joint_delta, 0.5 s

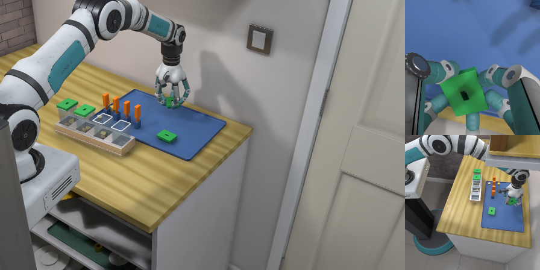R joints 6 59 60 0 60 -52, 757 -75 77, 1 0 -100, 70 71 0, 48, tips 0 -37 146, 22 -6 146, 14 18 146, -21 29 146, -35 -12 147. Torso joints 739. Base. Camera -540 -638 894, 79 26 -56, 36 -93 8

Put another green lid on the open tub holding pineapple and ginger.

R459302780496418650482t500510496i489501495m490492495r508488495l517505493 B500500500
